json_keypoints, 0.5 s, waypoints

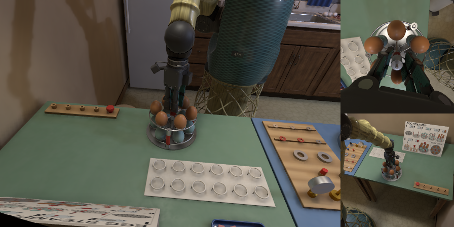R 677 -138 136, 0 0 -100, -100 6 0, 33. Base. Camera 1211 59 541, -73 -28 -62, -41 91 6
{"arm": {"points": [677.0, -138.0, 256.4, 702.9, -139.4, 136.3, 650.3, -136.4, 136.5]}, "base": [0.0, 0.0, 0.000]}

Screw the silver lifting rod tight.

{"arm": {"points": [677.1, -137.6, 256.7, 691.8, -116.2, 136.6, 662.3, -159.9, 136.8]}, "base": [0.2, 0.0, 0.000]}
